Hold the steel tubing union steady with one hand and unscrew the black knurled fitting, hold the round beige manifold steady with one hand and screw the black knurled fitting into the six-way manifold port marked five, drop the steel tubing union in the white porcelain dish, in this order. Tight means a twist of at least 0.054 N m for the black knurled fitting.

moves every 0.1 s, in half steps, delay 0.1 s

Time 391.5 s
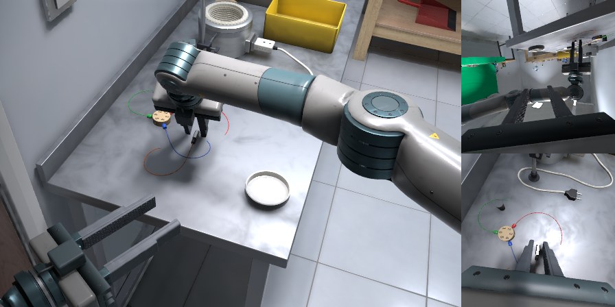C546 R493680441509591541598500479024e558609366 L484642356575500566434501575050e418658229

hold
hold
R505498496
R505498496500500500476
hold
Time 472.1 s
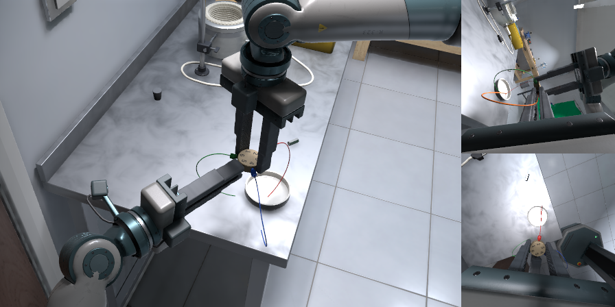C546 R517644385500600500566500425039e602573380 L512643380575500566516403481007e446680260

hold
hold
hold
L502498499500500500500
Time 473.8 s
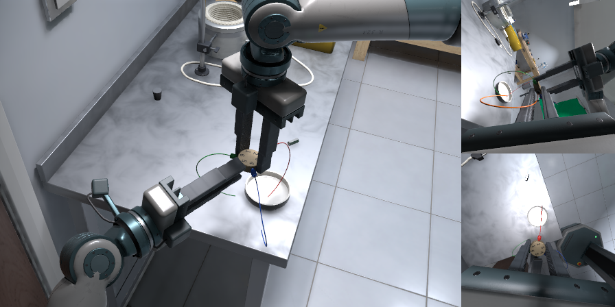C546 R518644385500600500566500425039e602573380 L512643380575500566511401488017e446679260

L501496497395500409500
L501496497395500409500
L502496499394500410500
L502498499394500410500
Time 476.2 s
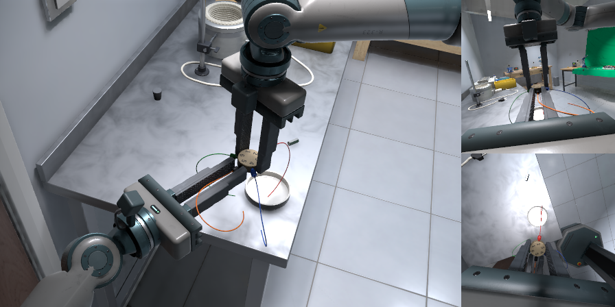C546 R517644385500600500566500425039e602573380 L511643380575500566565479427017e423654260

hold
hold
hold
hold
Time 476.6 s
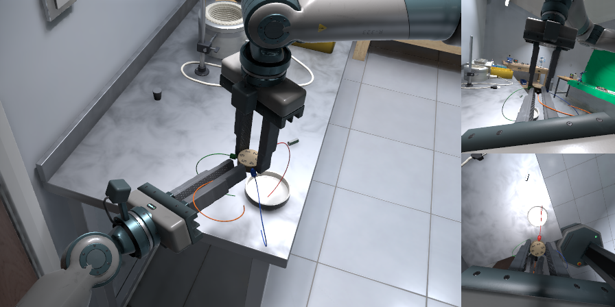C546 R517644385500600500566500425039e602573380 L511643380575500566562465430017e422653260

L502498499500500500483
hold
hold
hold
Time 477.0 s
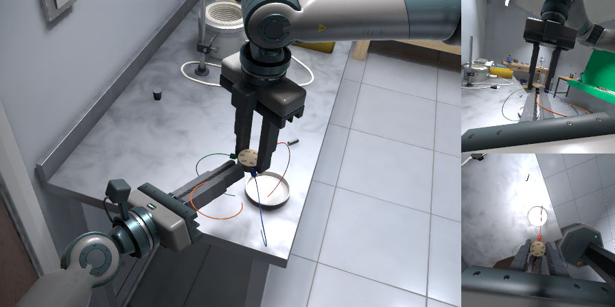C546 R517644385500600500566500425039e602573380 L511643380575500566562465430007e422653260

L504498498517500515500
L504498498550500542500
L504498498580500569500
L502498499598500585500e532546498
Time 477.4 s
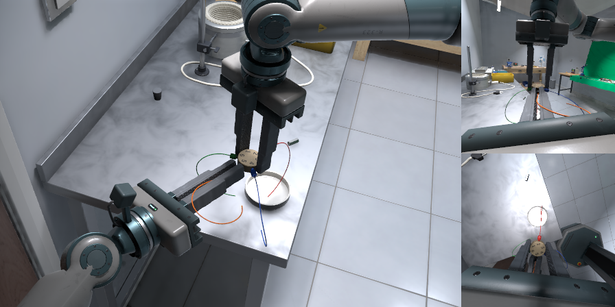C546 R517644385500600500566500425039e602573380 L511643380575500566566487426007e423655260

L502498499604500589500
L502498499605500591500
L502498499605500591500
L502498499605500591500
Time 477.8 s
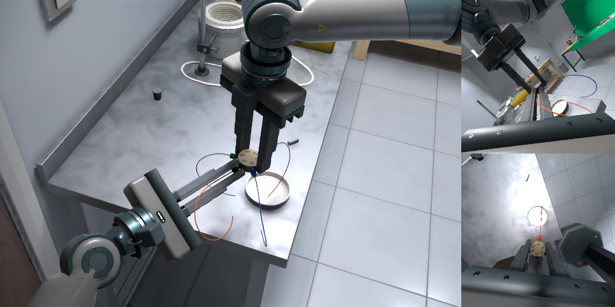C546 R517644385500600500566500425039e602573380 L511643380575500566551563442007e429663259

L502498499605500591500e529532501
L502498499605500591500
L502498499605500591500
L502498499605500591500
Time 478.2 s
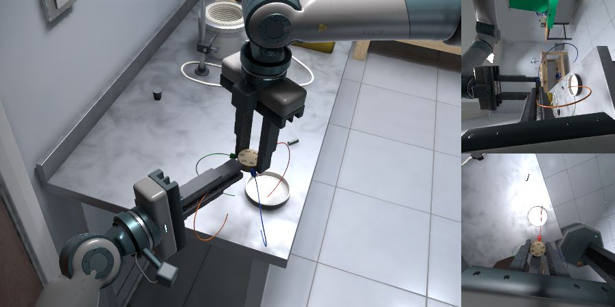C546 R517644385500600500566500425039e603573380 L511643380575500566503600496007e434669259

L502498499605500591500
L502498499606498590500
L502498499606498590500
L502498499606500590500e517514504
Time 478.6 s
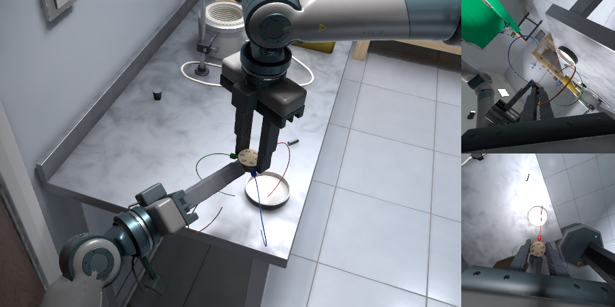C546 R517644385500600500566500425039e602573380 L512643380575500566453571553007e439673259

L501498497605500591500
L501498497605500591500
L501498497605498591500
L502498499606500590500
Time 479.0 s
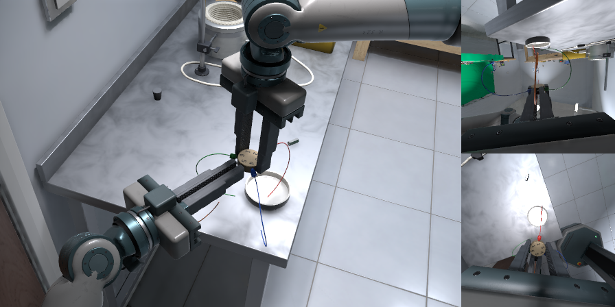C546 R517644385500600500566500425039e602573380 L511643380575500566434495575007e441676259

L502498499606500590500
L502498499605500591500
L501498497605498591500
L501498497606500590500
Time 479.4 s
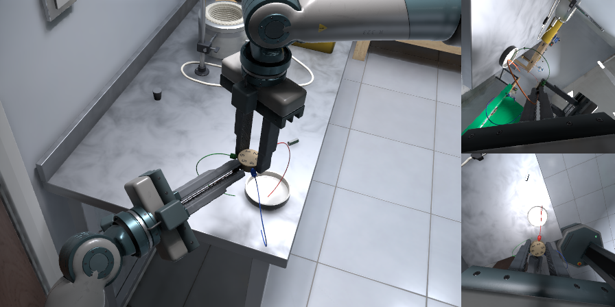C546 R517644385500600500566500425039e602573380 L511643380575500566459422547007e444678260

L501498497606500590500
L502498499606500590500
L501498497590500576500
L501498497557500548500
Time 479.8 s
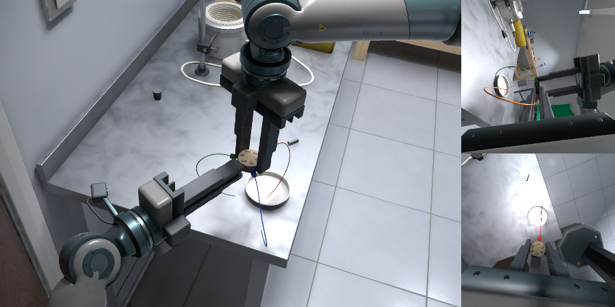C546 R517644385500600500566500425039e602573380 L512643380575500566510401489007e446680260

hold
hold
hold
hold
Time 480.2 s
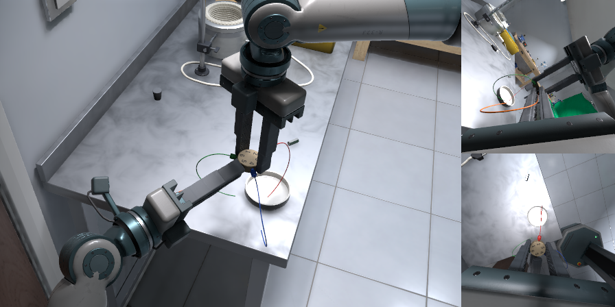C546 R517644385500600500566500425039e602573380 L511643380575500566524407472007e447680260

hold
hold
L501498497500500500514
L501498497500500500510
hold
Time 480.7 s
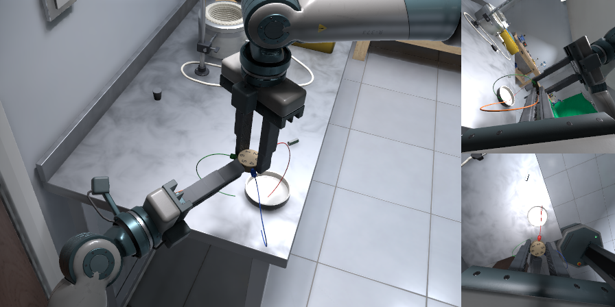C546 R517644385500600500566500425039e602573380 L512643380575500566524407472019e447680260

hold
hold
L502498499
L502498499484500487500
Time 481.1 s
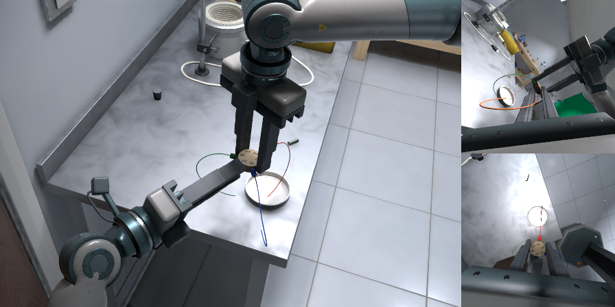C546 R517644385500600500566500425039e602573380 L511643380575500566524407472017e447680260

L502498499450500458500e493492503
L502498499420500431500
L502496499403500417500
L502496499397500413500
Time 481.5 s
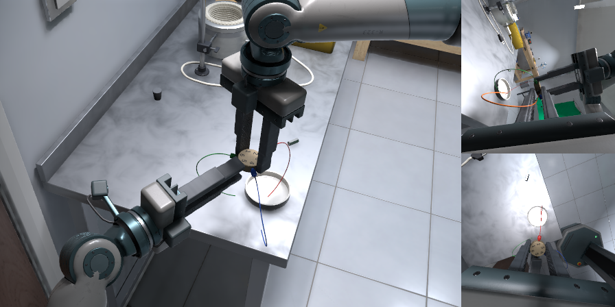C546 R517644385500600500566500425039e602573380 L512643380575500566504400495017e446679260

L501498497396500411500
L501498497395500409500
L501498497395500409500
L502498499395500409500
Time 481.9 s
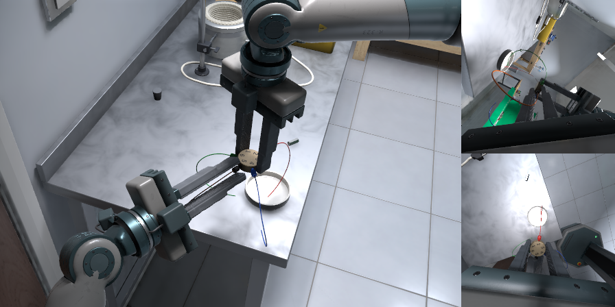C546 R517644385500600500566500425039e602573380 L512643380575500566455427552017e445678260

L502498499394500410500e483484501
L502498499394500410500
L501498497395500409500
L501498497395500409500
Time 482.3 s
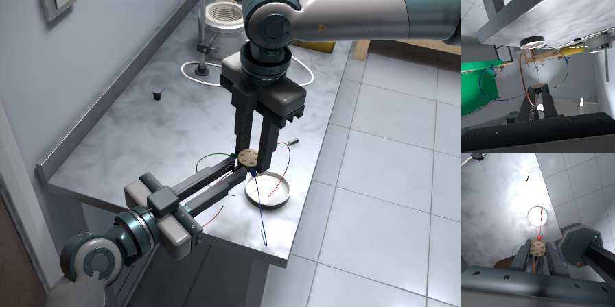C546 R517644385500600500566500425039e602573380 L512643380575500566434503575017e442676259

L501498497395500409500
L501496497395500409500e477480503
L501498497395500409500
L501498497395502409500
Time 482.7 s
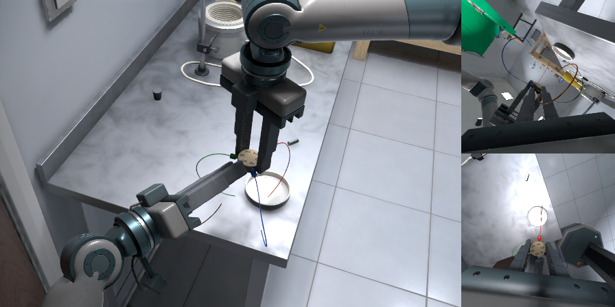C546 R517644385500600500566500425039e602573380 L512643380575500567457576548017e439674259

L502498499395502409500
L502498499395500409500
L504498498395500409500
L503498497396500411500e474470504
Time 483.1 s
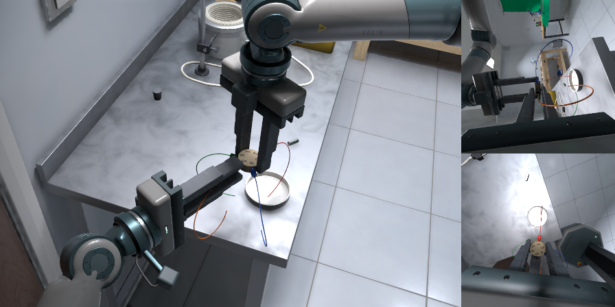C546 R517644385500600500566500425039e602573380 L512643380575500566516597482017e434669259

L501498497395500409500
L501498497395500409500
L501498497395500409500
L502498499395502409500e469458508
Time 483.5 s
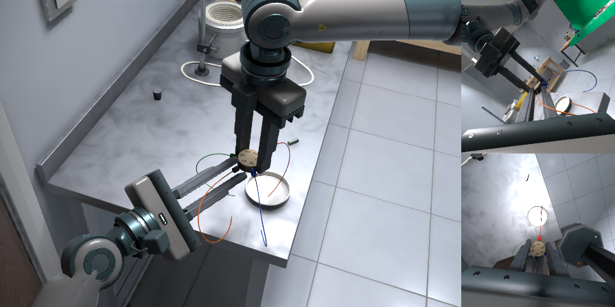C546 R517644385500600500566500425039e602573380 L512643380575500567555556438017e430664259

L502498499395502409500
L500498500410500424500
L501498497444500454500
hold
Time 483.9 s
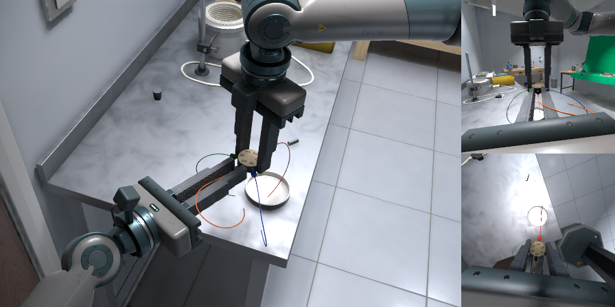C546 R517644385500600500566500425039e602573380 L512643380575500566565479427017e424657260

L503498497493500494500
hold
hold
L502498499500500500483
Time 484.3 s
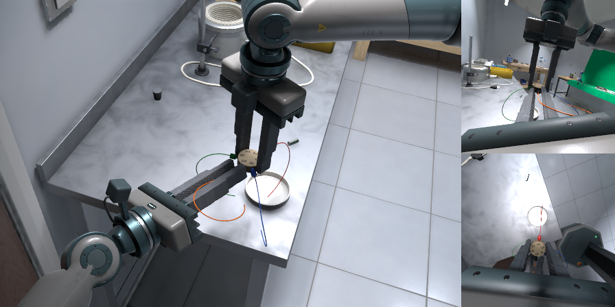C546 R517644385500600500566500425039e602573380 L511643380575500566562465430017e423655260

hold
hold
hold
L502498499504500505500
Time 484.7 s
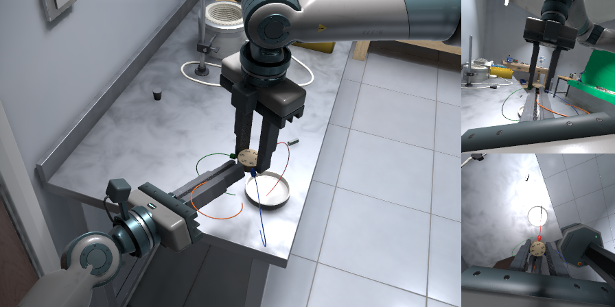C546 R517644385500600500566500425039e602573380 L511643380575500566562465430007e423655260

L502498499533500528500
L502498499567500557500
L504498498591500579500
L502498499601500588500
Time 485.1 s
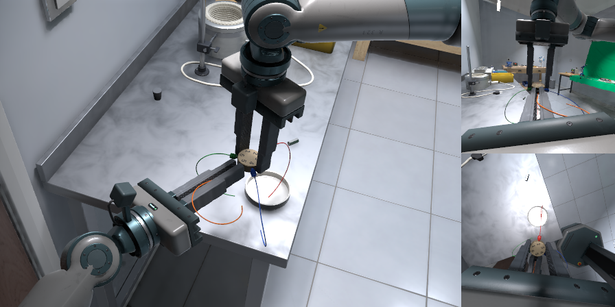C546 R517644385500600500566500425039e602573380 L512643380575500566565487426007e425658260

L502498499604500589500
L502498499604500589500
L502498499605500591500
L502498499606500590500
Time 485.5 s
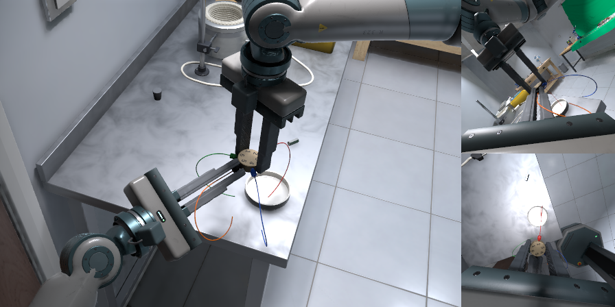C546 R517644385500600500566500425039e602573380 L512643380575500566551563442007e431665259

L502498499606500590500e527526502
L502498499605500591500
R501498497 L501498497605498591500
L501498497605498591500
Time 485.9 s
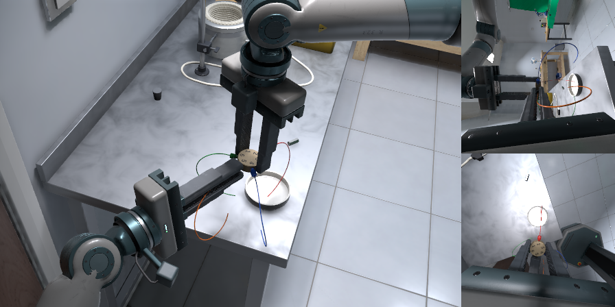C546 R517644385500600500566500425039e602573380 L512643380575500566504600496007e435670259

L502498499605500591500
L502498499605500591500
L502498499606500590500
L502498499606500590500
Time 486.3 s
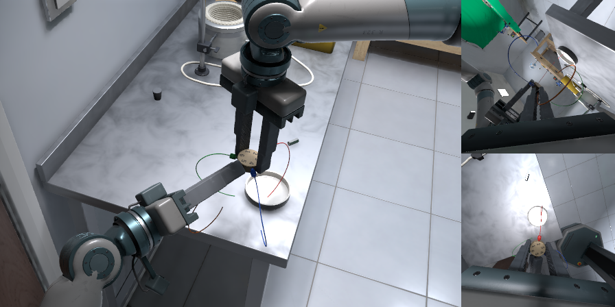C546 R517644385500600500566500425039e602573380 L512643380575500566449563558007e440675259

L502498499606498590500
L502498499605498591500e512508504
L501498497605498591500
L501498497605500591500
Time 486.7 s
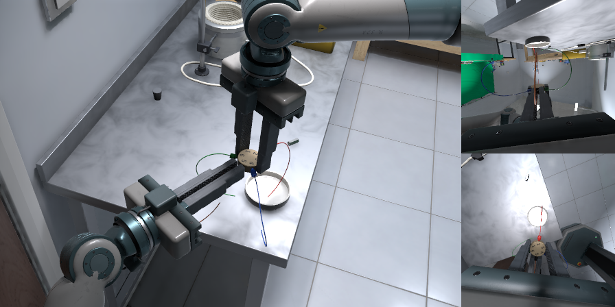C546 R517644385500600500566500425039e602573380 L512643380575500566434495575007e443677260

L502498499605500591500
L502498499606500590500
L502498499606500590500
L502498499606500590500
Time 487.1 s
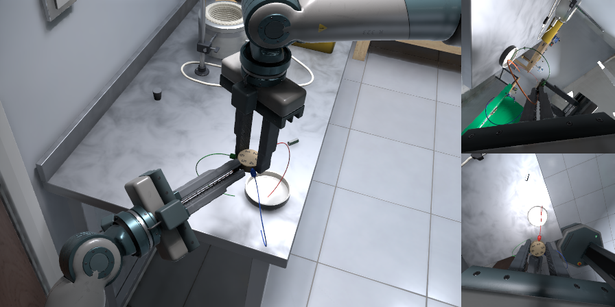C546 R517644385500600500566500425039e602573380 L512643380575500566464416541007e445679260

L501498497606498590500
L501498497601498588500
L501498497573500563500
L502498499540500533500
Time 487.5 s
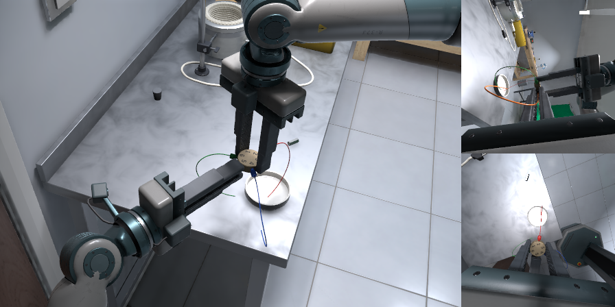C546 R517644385500600500566500425039e602573380 L512643380575500566510401489007e447680260

L502498499
hold
hold
hold
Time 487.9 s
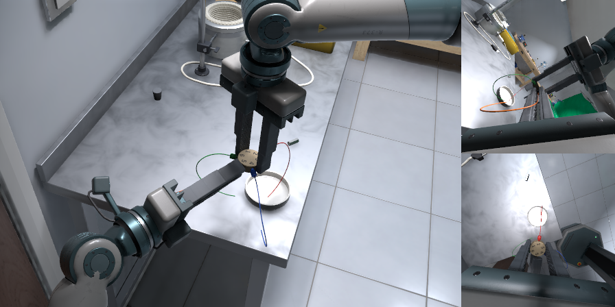C546 R517644385500600500566500425039e602573380 L512643380575500566524407472007e448680260

hold
L501498497500500500514
L501498497500500500510
hold
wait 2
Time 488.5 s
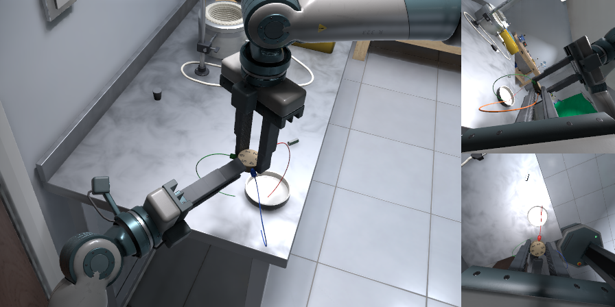C546 R517644385500600500566500425039e602573380 L512643380575500566524407472017e447680260

L502498499
hold
L502498499478500483500
L502498499444500454500
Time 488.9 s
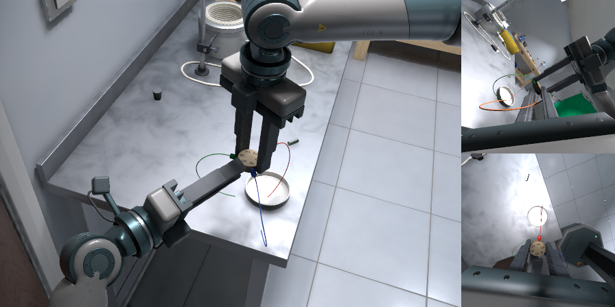C546 R517644385500600500566500425039e602573380 L512643380575500566524407472017e448680260

L502496499416500427500e490492502
L502496499401500413500
L501498497396500411500
L501498497395500409500
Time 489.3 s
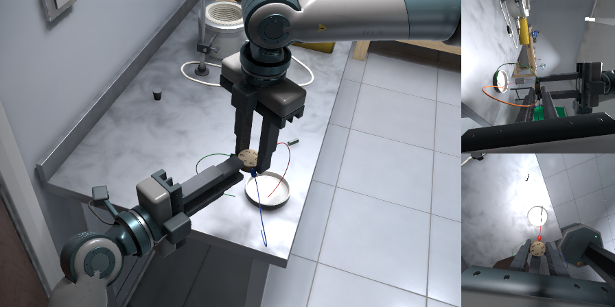C546 R517644385500600500566500425039e602573380 L512643380575500566488402513017e446679260

L501498497394500410500
L501498497395500409500
L502498499395500409500
L502498499395500409500
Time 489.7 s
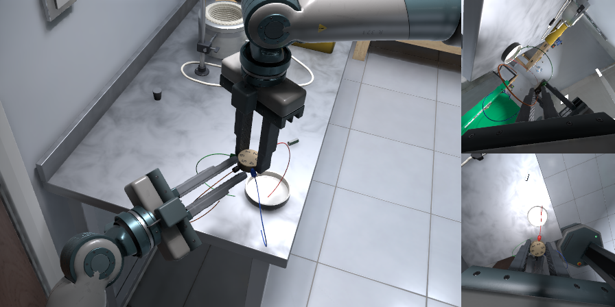C546 R517644385500600500566500425039e602573380 L512643380575500566440456567017e444678260

L502498499395500409500
L501498497394502412500e481484501
L501498497395502409500
L501498497395500409500
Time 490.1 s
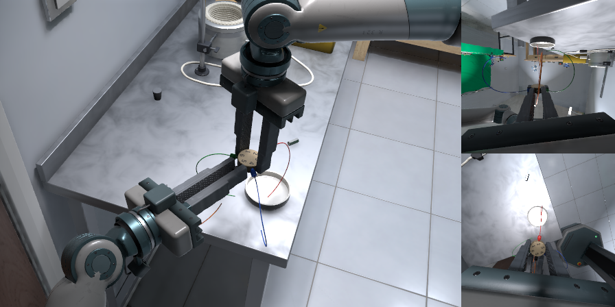C546 R517644385500600500566500425039e602573380 L512643380575500566436528572017e442676259

L501498497395500409500
L501496497396500411500
L501498497395502409500e477478503
L502498499395500409500
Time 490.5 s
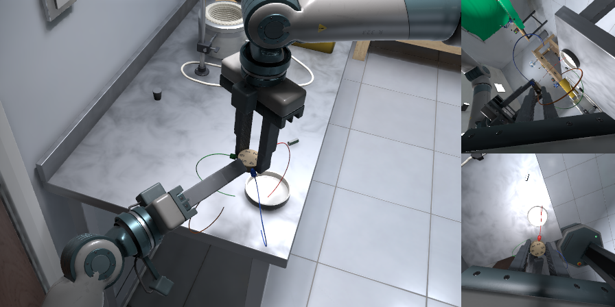C546 R517644385500600500566500425039e602573380 L512643380575500566471590533017e439674259

L502498499395500409500
L501498497395500409500
L503498497395500409500
L501498497395500409500
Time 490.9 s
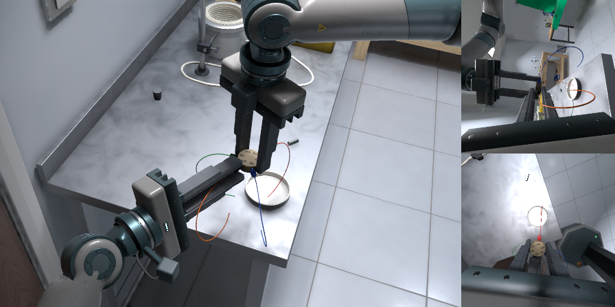C546 R517644385500600500566500425039e602573380 L512643380575500567531588465017e433668259

L502498499395502409500
L502496499395502409500
L502498499395500409500e470460506
L503498497396500411500
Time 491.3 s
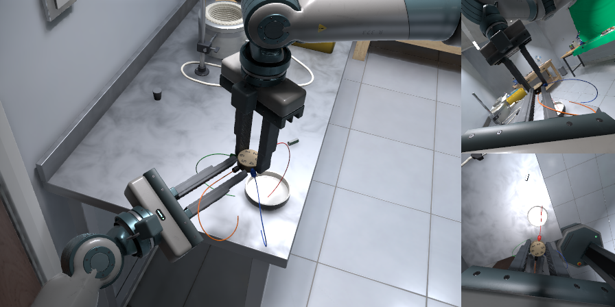C546 R517644385500600500566500425039e602573380 L512643380575500566562534430017e430665259

L501498497416500428500
L501498497450500458500
hold
hold
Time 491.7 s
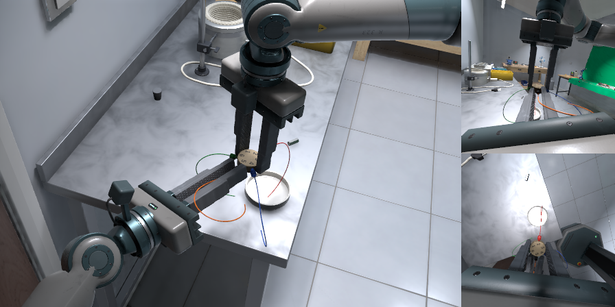C546 R517644385500600500566500425039e602573380 L512643380575500566563468429017e425658260

hold
hold
L502496499500500500483
hold
hold
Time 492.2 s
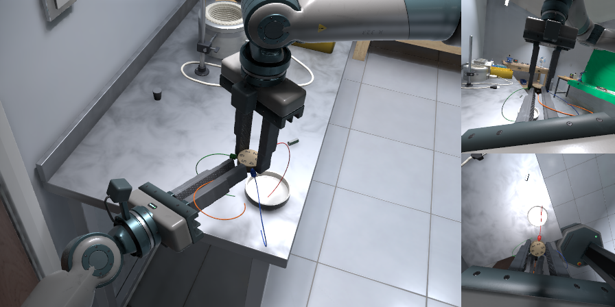C546 R517644385500600500566500425039e602573380 L512643380575500566562465430008e425657260

hold
L501498497509500507500
L501498497540500533500
L502498499572500564500
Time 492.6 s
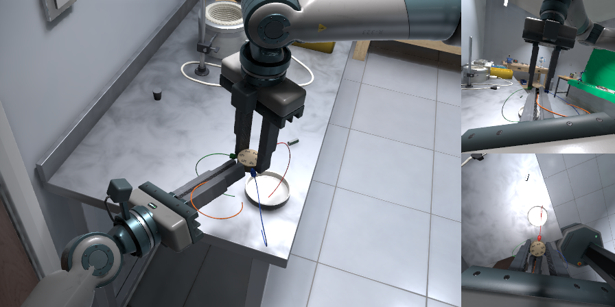C546 R517644385500600500566500425039e602573380 L512643380575500566564474428007e426659260

L502498499594500582500
L504498498603500587500
L502498499604500589500
L502498499605500591500e530532500
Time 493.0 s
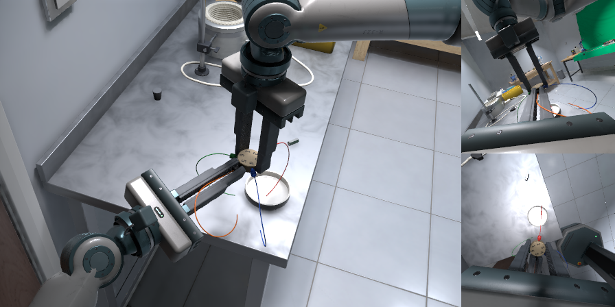C546 R517644385500600500566500425039e602573380 L512643380575500566561540431007e430664259

L501498497605500591500
L502498499605500591500
L502498499605500591500
L502498499606500590500
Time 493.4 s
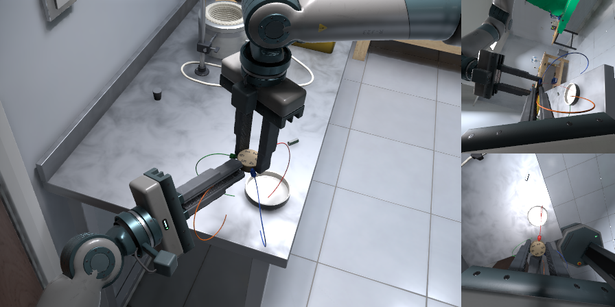C546 R517644385500600500566500425039e602573380 L512643380575500566515598483007e436671259

L502498499606500590500e521520504
L501498497606498590500
L501498497605498591500
L501498497605498591500
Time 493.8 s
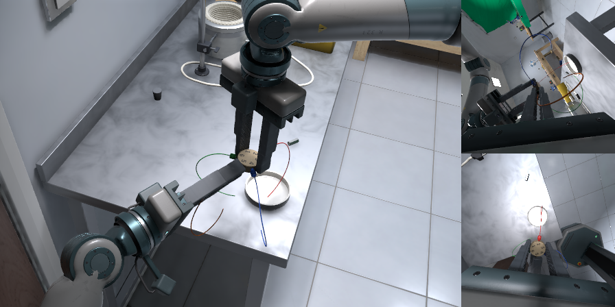C546 R517644385500600500566500425039e602573380 L512643380575500566462582544007e440674259

L502498499605500591500
L502498499605500591500
L502498499605500591500
L501498497606500590500
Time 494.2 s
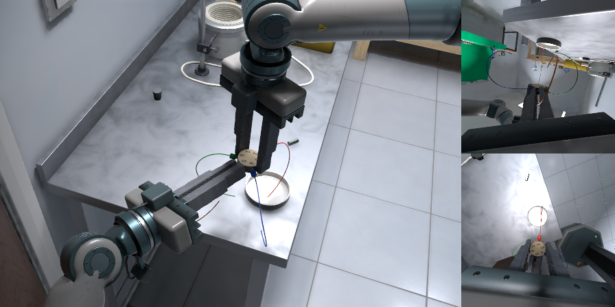C546 R517644385500600500566500425039e602573380 L512643380575500566435512575007e443677260

L501498497606500590500
L501498497606500590500
L501498497606498590500e510506503
L501498497606498590500
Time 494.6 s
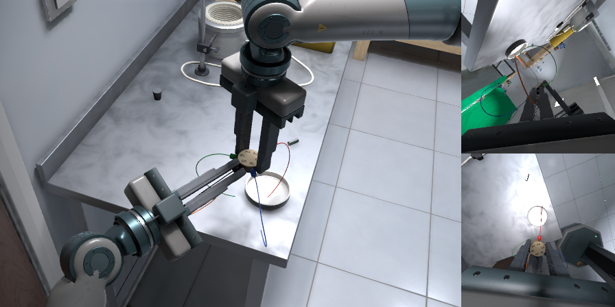C546 R517644385500600500566500425039e602573380 L512643380575500566446442562007e445678260

L501498497605500591500
L501496497605500591500
L501496497605500591500
L501498497597500583500
